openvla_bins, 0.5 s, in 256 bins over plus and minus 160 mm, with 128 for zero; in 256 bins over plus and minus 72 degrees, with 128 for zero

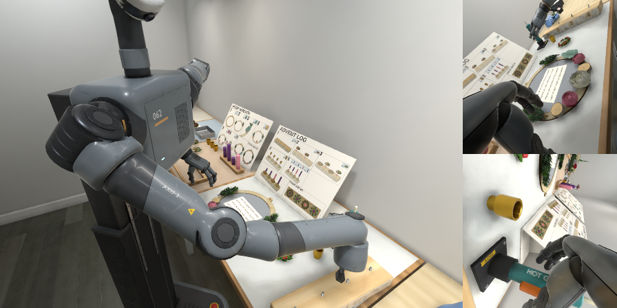R 390 253 761, 79 19 58, -48 -40 78, 65, tips 16 6 124, 27 87 125, 6 87 125, -13 40 66. L -130 124 1023, 9 87 49, -97 -4 26, 76, tips 17 -1 123, 28 -92 125, 6 -93 125, -13 -40 66. Base. Camera 680, -1 -88 -47

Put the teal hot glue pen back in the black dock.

97 135 112 128 128 128 169 128 128 128 128 128 128 128 128 128 128 128 128 128 128 128 128 128 128 200 128 128 128 128 128 128 128 128 128 128 128 128 128 128 128
